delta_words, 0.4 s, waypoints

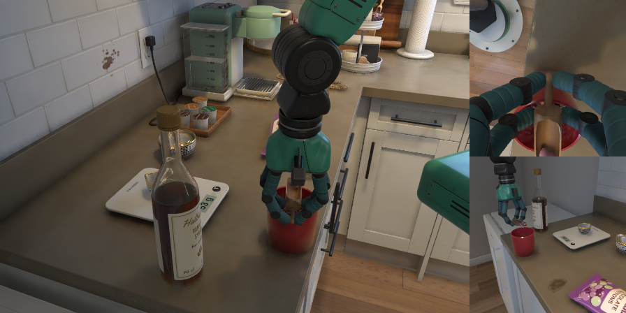R 95 391 516, 2 100 7, -99 2 11, 4, tips 19 -8 146, 18 11 146, -18 18 146, -18 -18 146. Camera 1419, 0 49 87, 100 0 0

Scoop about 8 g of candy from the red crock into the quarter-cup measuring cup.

R left 10 down 1 near 2 tipaway 14 cw 8 tipright 3 close 4t500508496i500488495m500483493r500516494
